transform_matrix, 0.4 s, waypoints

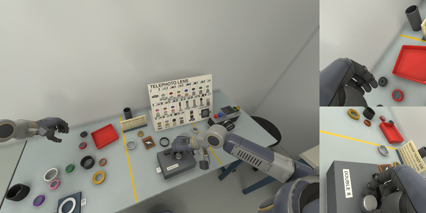R 373 -129 91, 0 0 -100, 40 92 0, 7, tips 2 32 125, 27 61 126, 7 45 69, -10 42 62, -22 41 56. L 482 398 192, 1 0 -100, -99 17 -1, 31, tips 15 -24 124, 21 -69 125, 4 -70 125, -12 -70 122, -28 -72 110. Base. Camera 114 -8 702, 70 -8 -71, -11 -99 0
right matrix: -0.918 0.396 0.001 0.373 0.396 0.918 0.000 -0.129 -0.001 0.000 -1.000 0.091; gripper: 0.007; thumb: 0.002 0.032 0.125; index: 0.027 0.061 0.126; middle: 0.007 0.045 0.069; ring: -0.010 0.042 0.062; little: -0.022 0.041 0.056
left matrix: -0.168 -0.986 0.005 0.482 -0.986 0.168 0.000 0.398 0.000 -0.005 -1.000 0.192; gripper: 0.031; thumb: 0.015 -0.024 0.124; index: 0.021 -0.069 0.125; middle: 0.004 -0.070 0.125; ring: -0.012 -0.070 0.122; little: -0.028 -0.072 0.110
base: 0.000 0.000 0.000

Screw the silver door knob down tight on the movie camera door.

right matrix: -0.918 0.396 0.000 0.373 0.396 0.918 -0.001 -0.129 -0.001 -0.001 -1.000 0.091; gripper: 0.000; thumb: 0.018 0.043 0.120; index: 0.019 0.051 0.120; middle: 0.007 0.045 0.068; little: -0.021 0.041 0.055
left matrix: -0.168 -0.986 0.005 0.482 -0.986 0.168 -0.001 0.398 0.000 -0.005 -1.000 0.192; thumb: 0.015 -0.023 0.125; index: 0.021 -0.070 0.125; middle: 0.004 -0.071 0.125
